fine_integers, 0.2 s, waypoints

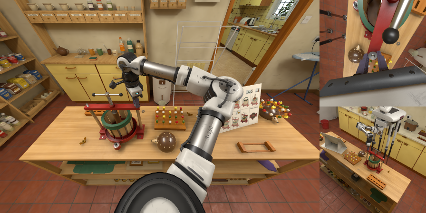R 680 128 275, 0 0 -100, 86 50 0, 25. Base. Head 0 44. Camera 252 0 667, 72 0 -69, 0 -100 0
67983,12762,27500,-15655,-27214,-22,2474,0,0,0,0,7678

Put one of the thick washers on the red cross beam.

67989,12762,27119,-15655,-27214,-27,8,5,-5,0,-4,7678
